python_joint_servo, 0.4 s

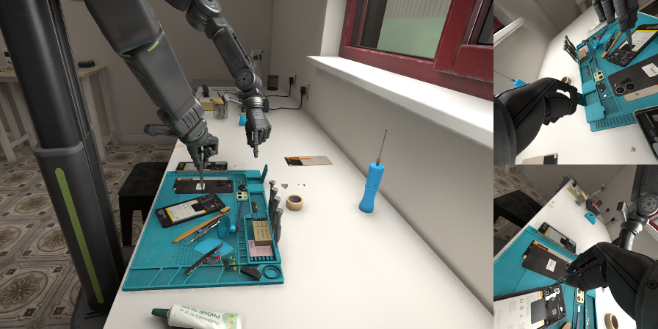R joints 22 69 -91 108 -26 -3 59, 249 -230 857, 5 6 -100, 45 89 7, 2, tips 13 32 105, 20 46 106, 5 47 106, -8 34 52, -18 34 47. L joints 59 -2 -120 53 114 -18 -45, 421 -120 842, -6 0 -100, -13 99 1, 0, tips 28 -65 79, 24 -89 104, 5 -33 54, -8 -32 49, -18 -31 46. Torso joints 923. Base. Camera 189 -866 1180, 25 86 -45, 96 -26 2
right.servo_j([0.376, 1.212, -1.584, 1.879, -0.461, -0.052, 1.038])
right.gripper.move(0.002)
right.move_thumb(0.013, 0.032, 0.105)
right.move_index(0.020, 0.046, 0.106)
right.move_middle(0.005, 0.047, 0.106)
right.move_ring(-0.008, 0.034, 0.052)
right.move_little(-0.018, 0.034, 0.047)
left.servo_j([1.022, -0.040, -2.099, 0.927, 1.986, -0.318, -0.780])
left.gripper.move(0.000)
left.move_thumb(0.028, -0.065, 0.079)
left.move_index(0.024, -0.089, 0.104)
left.move_middle(0.005, -0.033, 0.054)
left.move_ring(-0.008, -0.032, 0.049)
left.move_little(-0.018, -0.031, 0.046)
torso.move(0.923)
base.move(0.000, 0.000, 0.000)

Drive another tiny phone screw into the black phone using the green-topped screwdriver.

right.servo_j([1.075, 0.992, -2.246, 1.680, -0.784, 0.492, 1.012])
right.gripper.move(0.000)
right.move_thumb(0.012, 0.037, 0.104)
right.move_index(0.020, 0.044, 0.105)
right.move_middle(0.005, 0.044, 0.105)
left.servo_j([1.020, -0.039, -2.097, 0.925, 1.986, -0.319, -0.784])
left.move_index(0.024, -0.092, 0.102)
